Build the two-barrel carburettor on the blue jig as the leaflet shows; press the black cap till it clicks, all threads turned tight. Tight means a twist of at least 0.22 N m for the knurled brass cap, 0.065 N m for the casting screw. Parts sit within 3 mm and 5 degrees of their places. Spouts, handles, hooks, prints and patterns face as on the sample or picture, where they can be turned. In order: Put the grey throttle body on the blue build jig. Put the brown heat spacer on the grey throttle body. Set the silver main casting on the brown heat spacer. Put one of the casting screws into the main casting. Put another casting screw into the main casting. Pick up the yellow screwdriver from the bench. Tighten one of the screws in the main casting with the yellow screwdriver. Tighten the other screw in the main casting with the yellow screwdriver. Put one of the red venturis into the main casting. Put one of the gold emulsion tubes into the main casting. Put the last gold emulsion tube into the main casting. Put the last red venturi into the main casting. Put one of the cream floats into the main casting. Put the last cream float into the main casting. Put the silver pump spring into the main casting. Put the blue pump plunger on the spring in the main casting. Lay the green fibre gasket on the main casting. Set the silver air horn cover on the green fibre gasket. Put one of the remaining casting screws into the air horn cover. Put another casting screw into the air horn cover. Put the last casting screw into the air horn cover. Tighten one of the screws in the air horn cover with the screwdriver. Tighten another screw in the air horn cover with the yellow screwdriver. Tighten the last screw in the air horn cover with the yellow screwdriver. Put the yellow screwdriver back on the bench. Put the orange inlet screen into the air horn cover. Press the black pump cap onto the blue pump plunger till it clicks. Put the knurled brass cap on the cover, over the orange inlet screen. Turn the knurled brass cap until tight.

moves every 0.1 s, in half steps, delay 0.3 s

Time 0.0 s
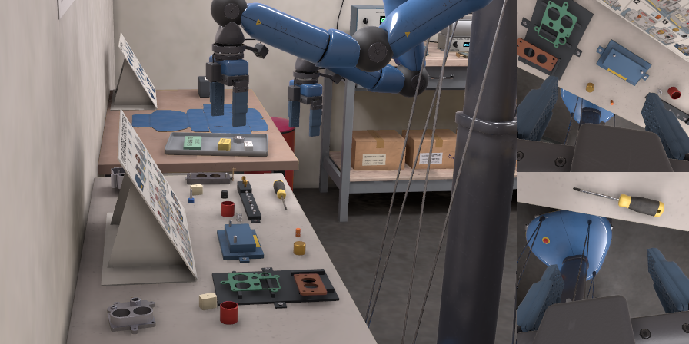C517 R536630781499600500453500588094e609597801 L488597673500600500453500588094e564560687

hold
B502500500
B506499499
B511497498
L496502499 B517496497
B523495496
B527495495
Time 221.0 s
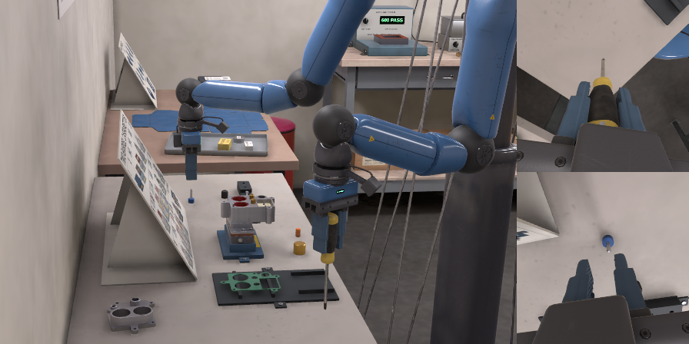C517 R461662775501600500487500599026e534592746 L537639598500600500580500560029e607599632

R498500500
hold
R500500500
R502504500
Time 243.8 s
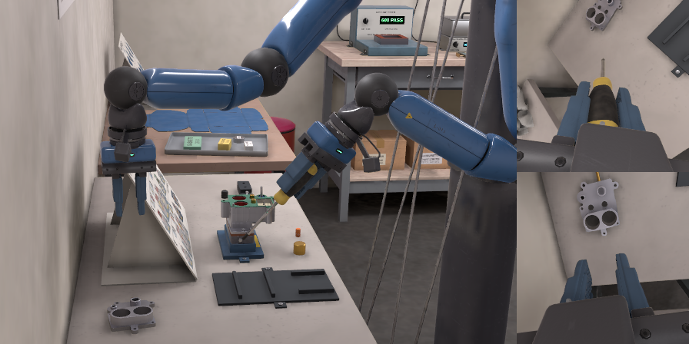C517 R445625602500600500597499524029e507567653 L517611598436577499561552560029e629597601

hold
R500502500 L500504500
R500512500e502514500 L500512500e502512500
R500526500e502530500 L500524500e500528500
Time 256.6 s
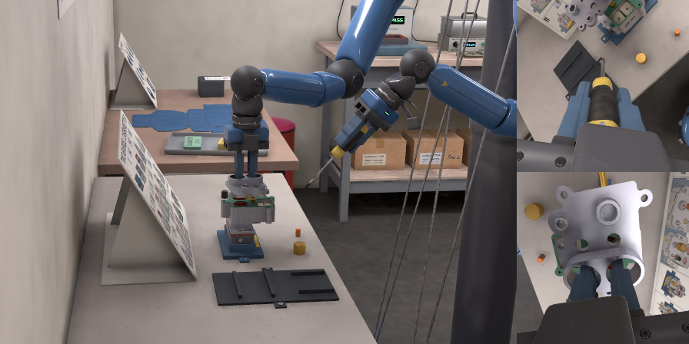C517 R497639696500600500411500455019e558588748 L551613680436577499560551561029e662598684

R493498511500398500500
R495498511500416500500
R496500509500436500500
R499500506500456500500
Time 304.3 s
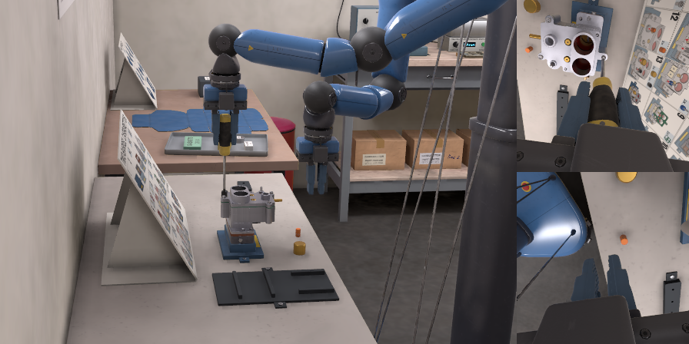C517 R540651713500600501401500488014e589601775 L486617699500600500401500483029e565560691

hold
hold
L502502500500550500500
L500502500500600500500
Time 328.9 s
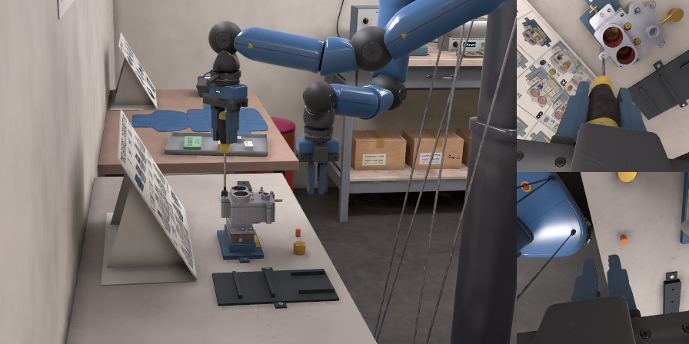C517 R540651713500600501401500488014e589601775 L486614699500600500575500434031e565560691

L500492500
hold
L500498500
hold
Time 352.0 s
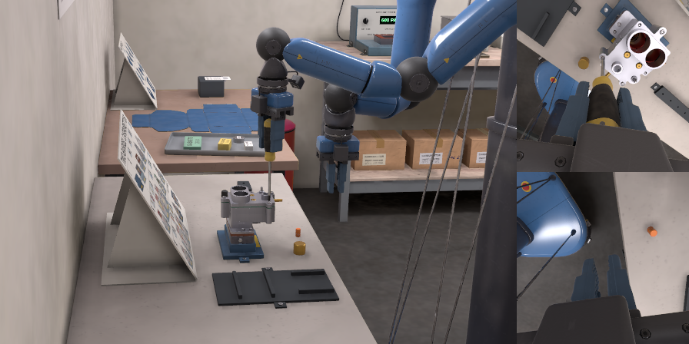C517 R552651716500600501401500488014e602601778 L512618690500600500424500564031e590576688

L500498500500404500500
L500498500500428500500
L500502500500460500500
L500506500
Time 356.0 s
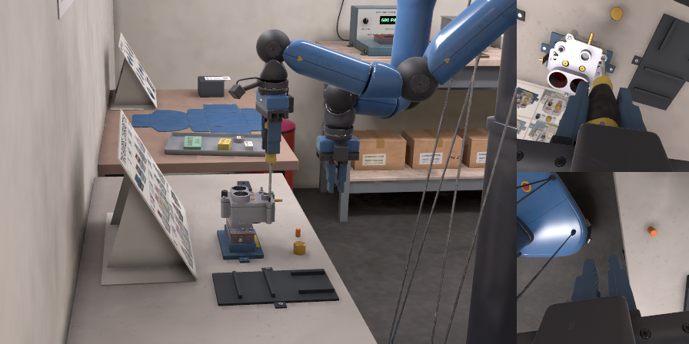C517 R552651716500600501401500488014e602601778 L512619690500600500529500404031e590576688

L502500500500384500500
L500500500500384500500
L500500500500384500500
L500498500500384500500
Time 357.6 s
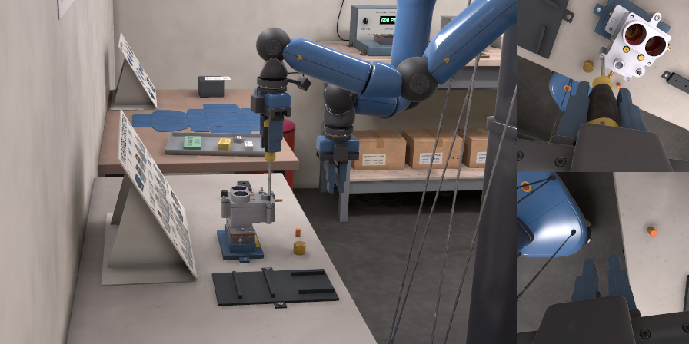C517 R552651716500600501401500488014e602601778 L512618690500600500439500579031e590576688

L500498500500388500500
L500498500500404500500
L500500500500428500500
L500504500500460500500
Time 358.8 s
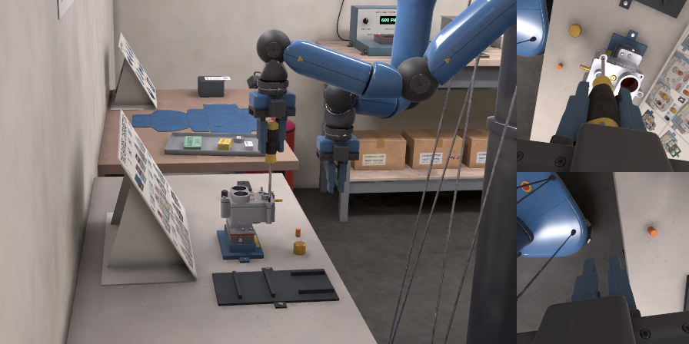C517 R552651716500600501401500488014e602601778 L512619690500600500404500471031e590576688

L500502500500548500500
L500502500500590500500
L500502500500610500500
L500502500500614500500
L500502500500614500500
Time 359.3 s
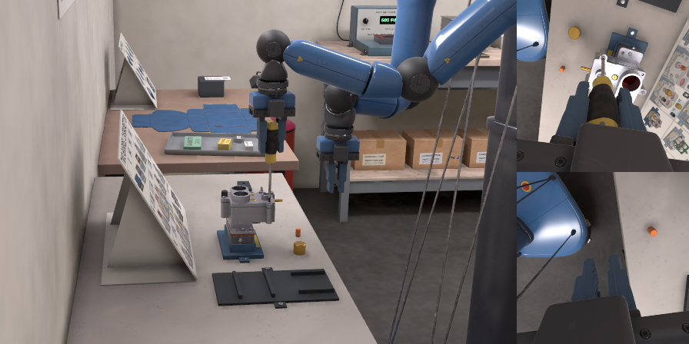C517 R552651716500600501401500488014e602601778 L512619690500600500400500495031e590576688

L500502500500614500500
L500502500500614500500
L500502500500614500500
L500502500500614500500
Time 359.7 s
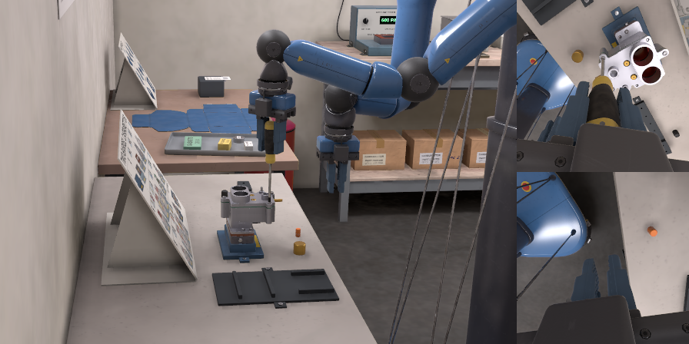C517 R552651716500600501401500488014e602601778 L512619690500600500430500572031e590576688

L500502500500614500500
L500502500500614500500
L500502500500614500500
L500502500500614500500
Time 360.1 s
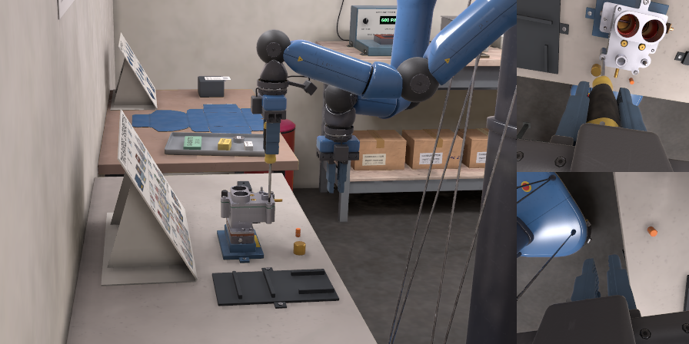C517 R552651716500600501401500488014e602601778 L512619690500600500509500600031e590576688

L502502500500614500500
L500502500500614500500
L500502500500614500500
L500502500500614500500
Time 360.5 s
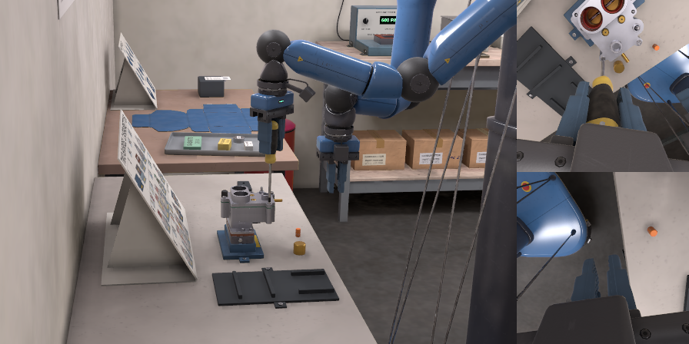C517 R552651716500600501401500488014e602601778 L512619690500600500581500559031e590576688

L500502500500614500500
L500502500500616500500
L500502500500614500500
L500502500500604500500
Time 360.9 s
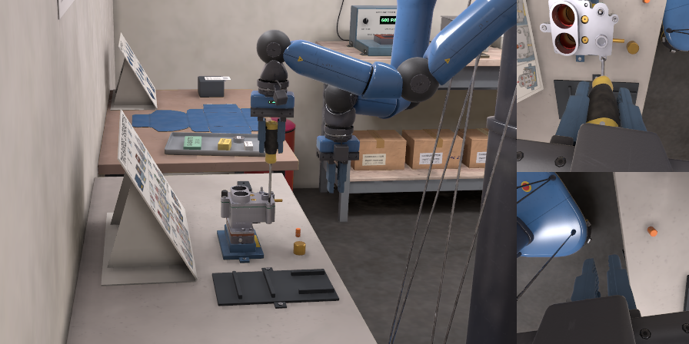C517 R552651716500600501401500488014e602601778 L512619690500600500597500477031e590576688

L500502500500590500500
L500502500500568500500
L500502500500546500500
L500502500500524500500
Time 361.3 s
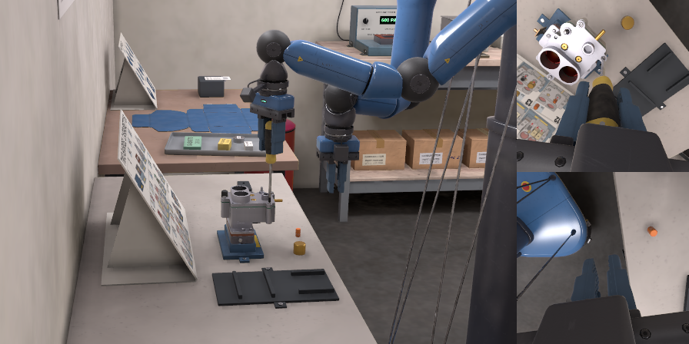C517 R552651716500600501401500488014e602601778 L512619690500600500551500414031e590576688

hold
hold
L500500500500494500500
L500498500500488500500
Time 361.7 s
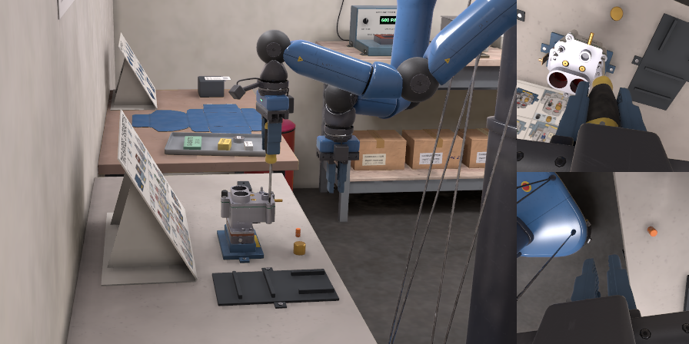C517 R552651716500600501401500488014e602601778 L512619690500600500525500403031e590576688

L500494500500488500500
L500490500500484500500
L500492500500448500500
L502496500500406500500
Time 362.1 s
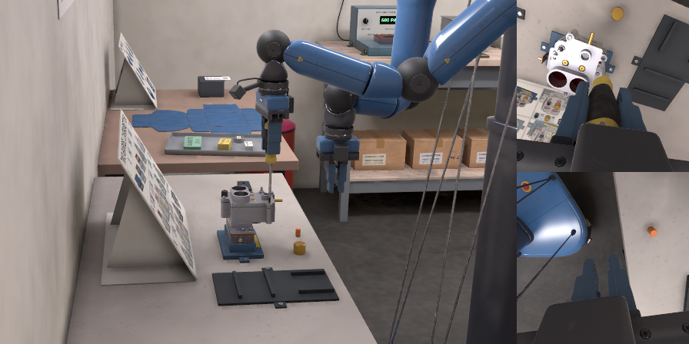C517 R552651716500600501401500488014e602601778 L512619690500600500531500405031e590576688

L502498500500388500500
L502500500500386500500
L500500500500384500500
L500500500500384500500
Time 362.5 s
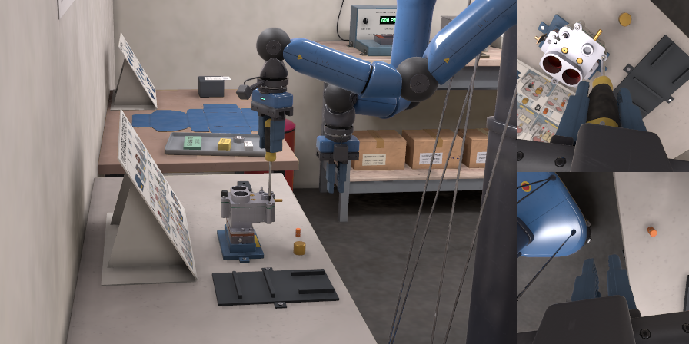C517 R552651716500600501401500488014e602601778 L512618690500600500565500424031e590576688

L500498500500384500500
L502498500500384500500
L501498502500384500500
L500500502500384500500
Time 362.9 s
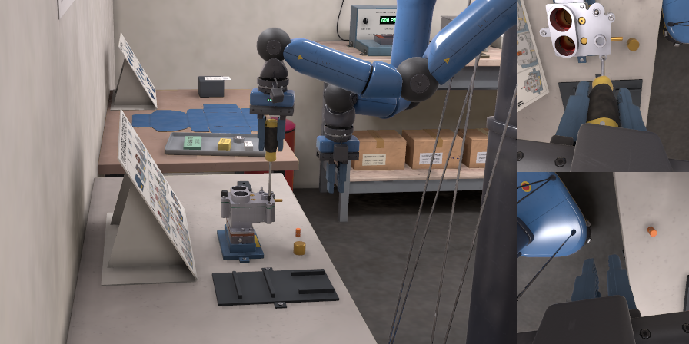C517 R552651716500600501401500488014e602601778 L512618690500600500599500512031e590576688

L500500500500384500500
L500498500502382500500
L500498500502384500500
L500500500500384500500
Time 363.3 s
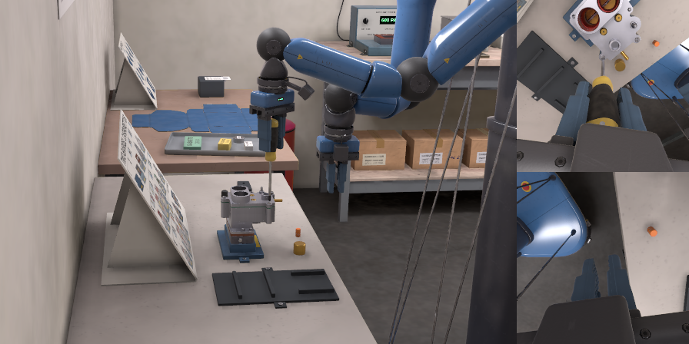C517 R552651716500600501401500488014e602601778 L512618690500600500563500578031e590576688

L500500500500384500500
L500498500500384500500
L500498500500382500500
L500500500500382500500
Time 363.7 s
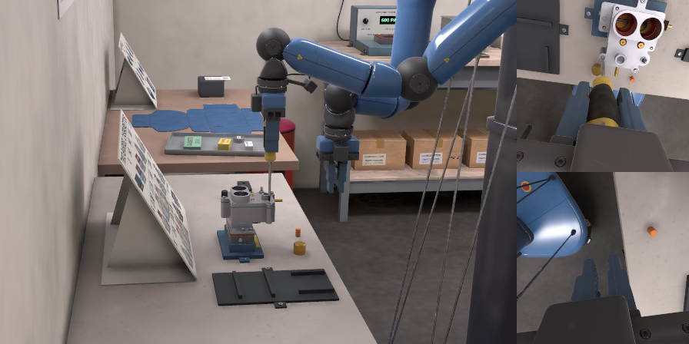C517 R552651716500600501401500488014e602601778 L512618690500600500469500595031e590576688

L500500500500384500500
L500498500500388500500
L500498500500406502500
L502500500500428502500
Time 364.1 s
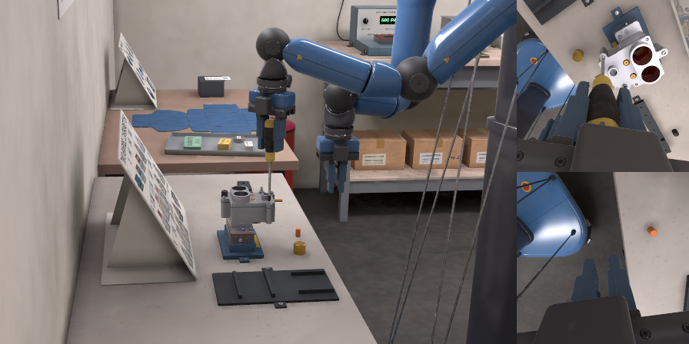C517 R552651716500600501401500488014e602601778 L512618690500600500411500546031e590576688

L502504500500460500500
L500506500500486500500
L500506500
L500504500
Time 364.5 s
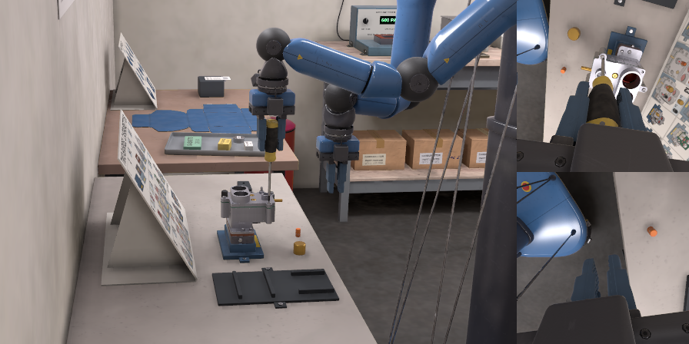C517 R552651716500600501401500488014e602601778 L512618690500600500404500473031e590576688

hold
L500502500
hold
hold
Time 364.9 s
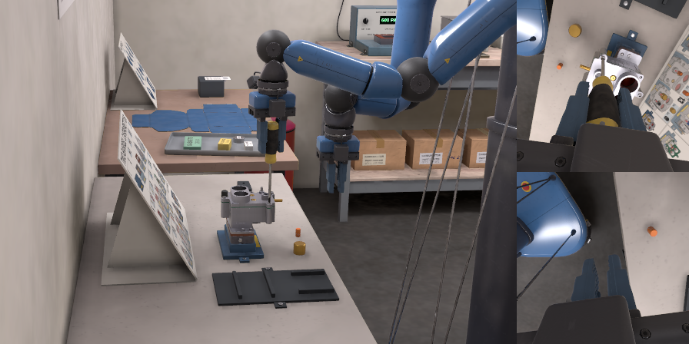C517 R552651716500600501401500488014e602601778 L512619690500600500405500470031e590576688

L500502500500546500500
L500502500500594500500
L500502500500610500500
L500502500500612500500
L500502500500612500500
L500502500500612500500
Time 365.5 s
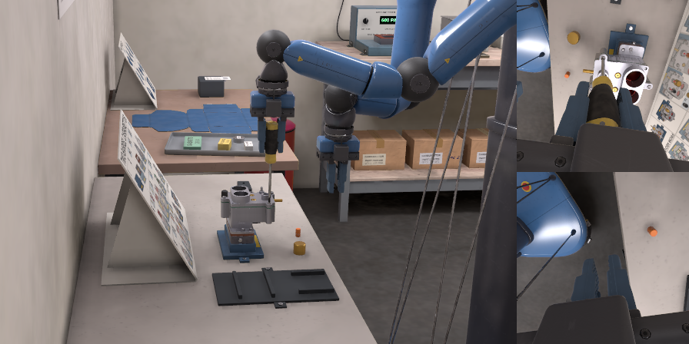C517 R552651716500600501401500488014e602601778 L512619690500600500401500514031e590576688

L500502500500612500500
L500502500500612500500
L500502500500612500500
L500502500500612500500
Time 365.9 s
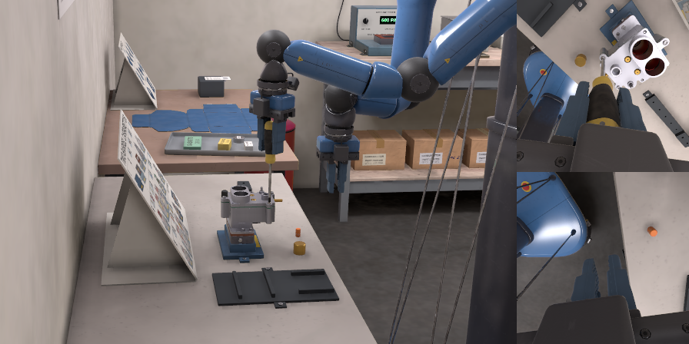C517 R552651716500600501401500488014e602601778 L512619690500600500435500576031e590576688

L500502500500614500500
L500502500500614500500
L500502502500618500500
L500502502500616500500
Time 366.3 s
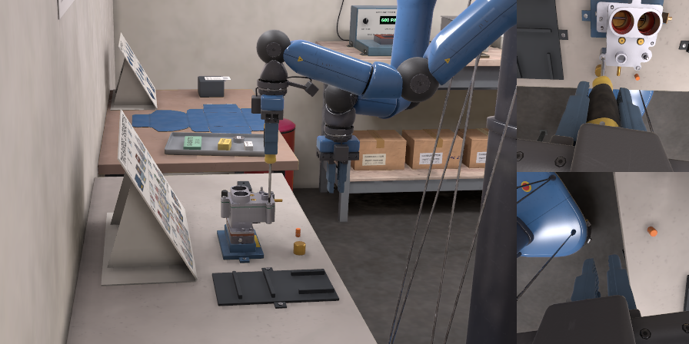C517 R552651716500600501401500488014e602601778 L512619690500600500522500598031e590576688

L502502500500608500500
L502502500500596500500
L500500500500572500500
L500500500500550500500
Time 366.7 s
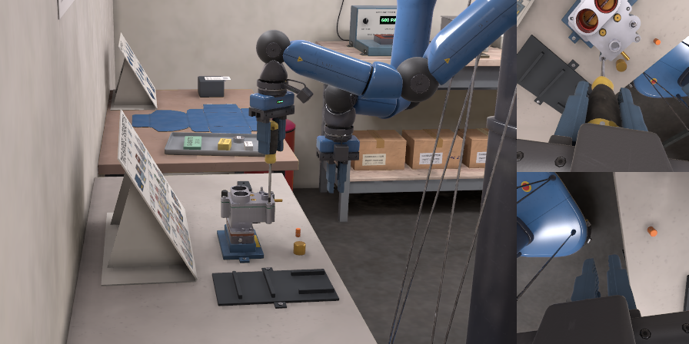C517 R552651716500600501401500488014e602601778 L512619690500600500586500551032e590576688

L502500500500530500500
hold
hold
L500500502500490500500
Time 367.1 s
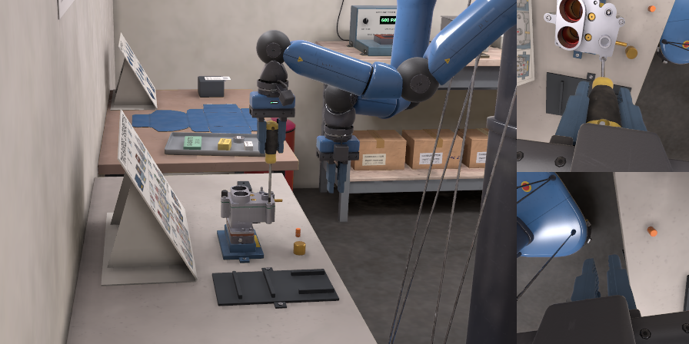C517 R552651716500600501401500488014e602601778 L512619690500600500599500510031e590576688

L500500502500470498500
L500498500500472498500
L500498500500484500500
L500496500500492500500
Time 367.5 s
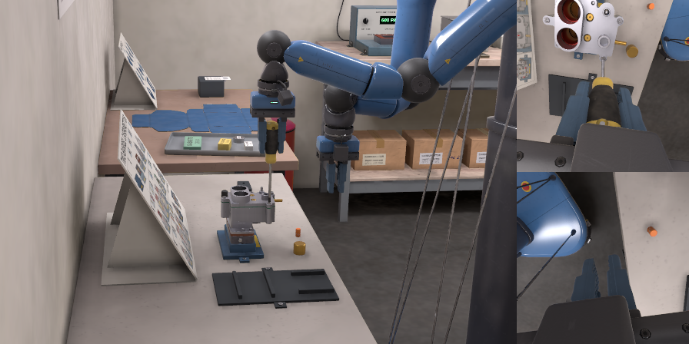C517 R552651716500600501401500488014e602601778 L512619690500600500599500514031e591576688

L500492500500494500500
L502488500500490500500
L502484500500486500500
L502486500500490500500
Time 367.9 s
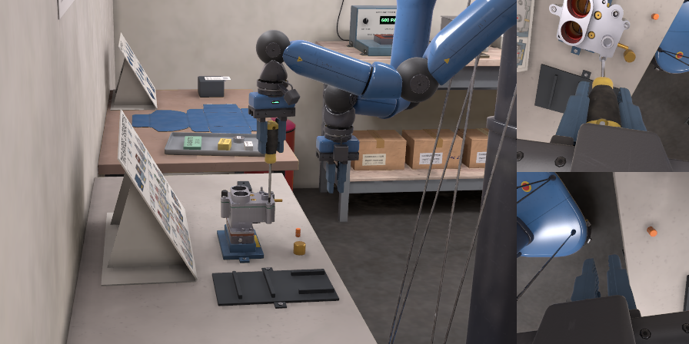C517 R552651716500600501401500488014e602601778 L512619690500600500595500530031e590576688

L502492500500494500500
L500496500500496500500
hold
hold
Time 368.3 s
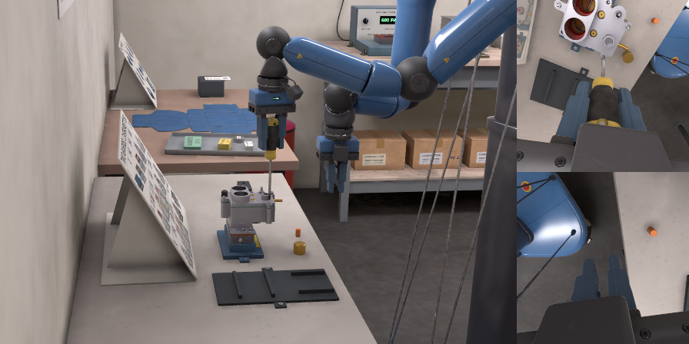C517 R552651716500600501401500488014e602601778 L512617690500600500593500537031e590576688

hold
R519500523 L502494500500478500500
R535500544 L501490502500452500500
R536498546 L502488509500430500500
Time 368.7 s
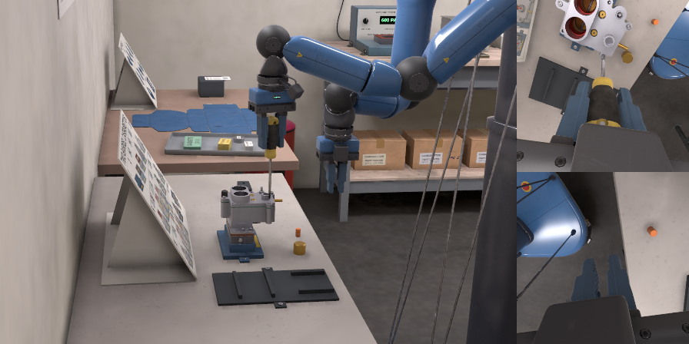C517 R552651716500600501401500488014e602601778 L512616690500600500592500539031e590576688

R532498539 L502488515500412500500
R522500528 L502492517500404500500
R512500517 L502498515500402500500
R506500508 L501500513500400500500
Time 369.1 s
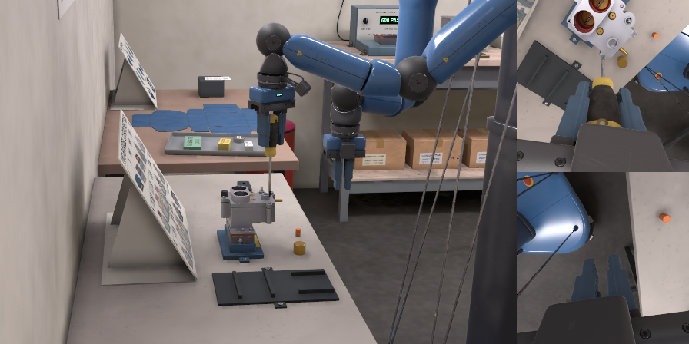C517 R558651724500600500401500488014e609601787 L512615691500600500569500572031e589575689

R505500503 L501500513502400500500
R503500503 L502498515502400500500
L502498515500400500500
L502500515500400500500
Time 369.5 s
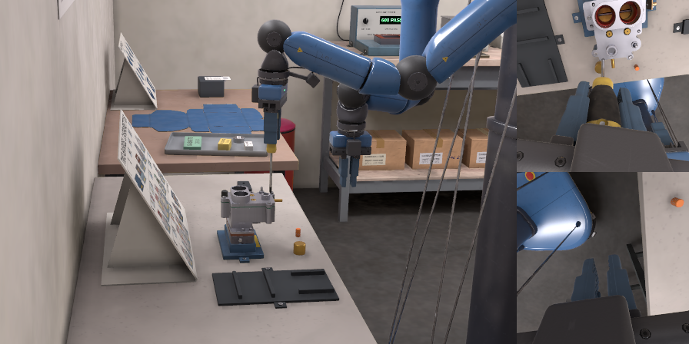C517 R561651728500600500401500488014e611601790 L512614695500600500501500600031e590575690

L502500515500400500500
L503500513500400500500
L501498513500400500500
L501498513500400500500
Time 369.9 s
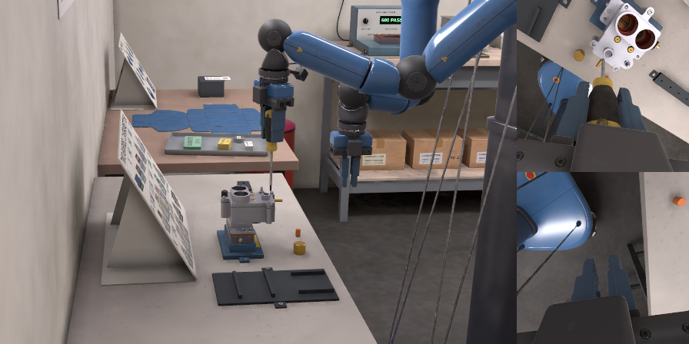C517 R561651728500600501401500488014e611601790 L513614698500600500439500579031e590575691

L502500515500400500500
L502500515500400500500
L502498515500400500500
L502498517500402500500
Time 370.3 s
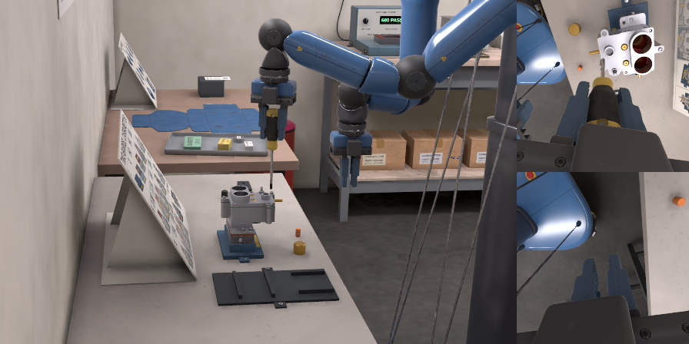C517 R561651728500600501401500488014e611601790 L513614701500600500400500506031e590575693

L502498517500408500500
L503500513500426502500
L501500511500446502500
L502500507500464500500
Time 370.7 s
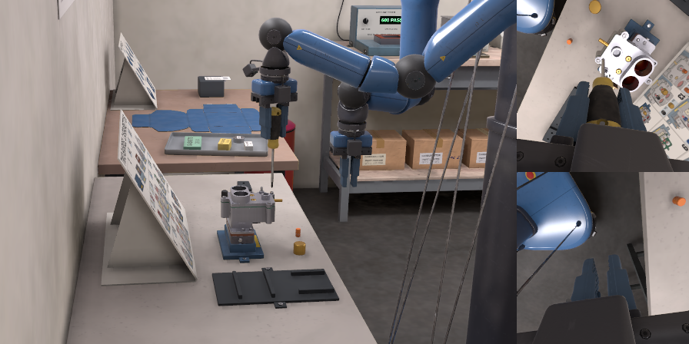C517 R561651728500600501401500488014e611601790 L513614704500600500423500436031e590575695

L501498504500476500500
L501498502500484500500
L501498502500488500500
hold
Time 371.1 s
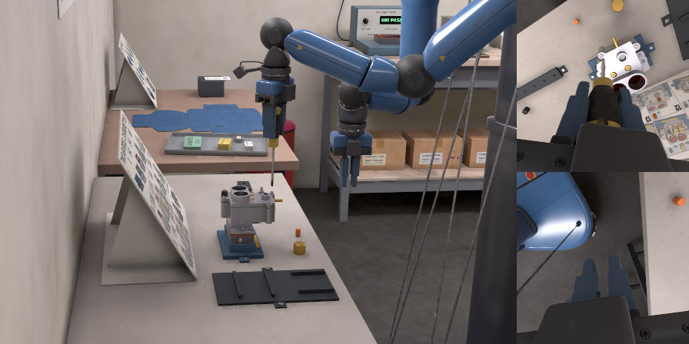C517 R561651728500600501401500488014e611601790 L514614706500600500452500412031e590576695

hold
L500500500
hold
hold
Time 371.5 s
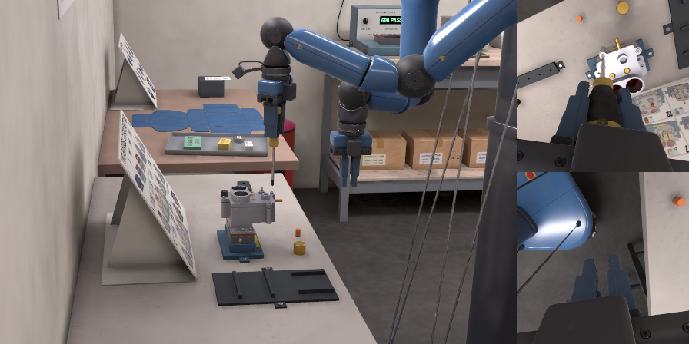C517 R561651728500600501401500488014e611601790 L514614707500600500458499409031e590576696

hold
hold
R502500500
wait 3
L500510500
L500522500
L500522500
L500514502502498500500
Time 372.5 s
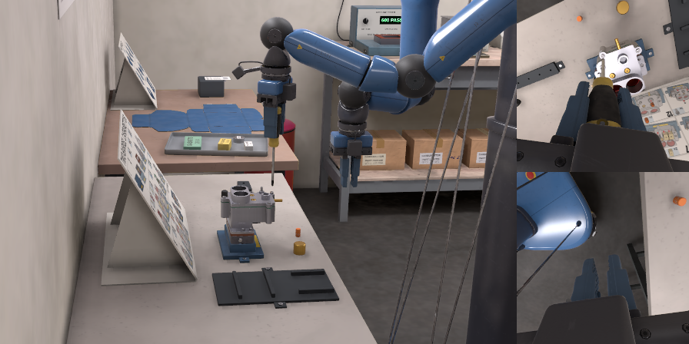C517 R561651728500600501401500488014e611601790 L514614707500600500458499409031e591576695

L500506500
L500502500500500500500
L500502500
hold
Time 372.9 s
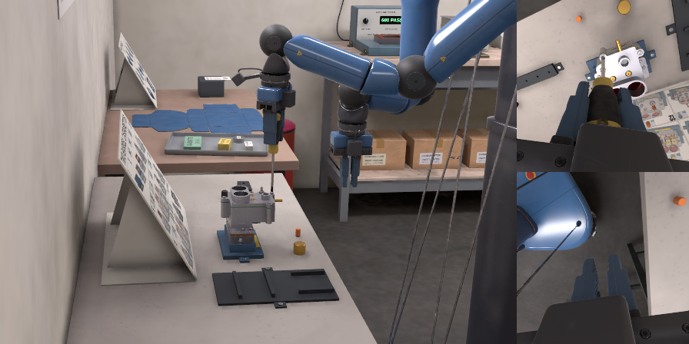C517 R561651728500600501401500488014e611600790 L514618707500600500459500409031e591576695

L500502500500508500500
L500502500500546500500
L500502500500588500500
L500504500500606500500
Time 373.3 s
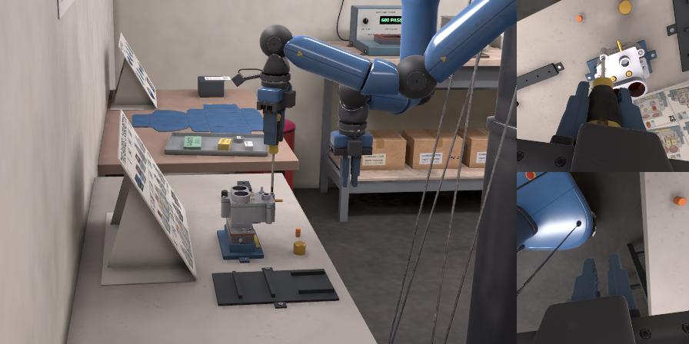C517 R562651728500600501401500488014e611601790 L514618707500600500458500409031e591576695

L500504500500610500500
L500502498500612500500
L500502498500612500500
L500504498500612500500
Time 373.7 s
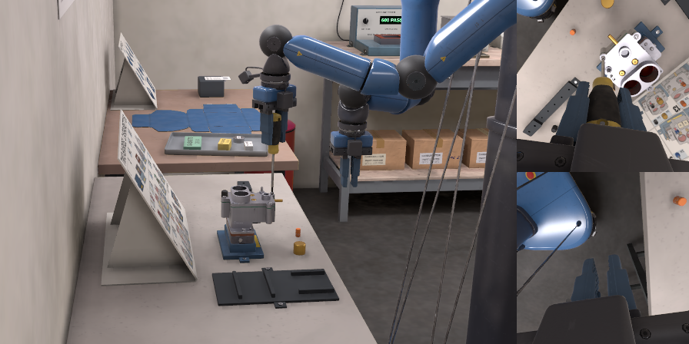C517 R562651728500600501401500488014e611601790 L514618707500600500412500452031e591576695

R500498500 L500502500500610500500
L500502500500610500500
L500502500500610500500
L498502500500610500500
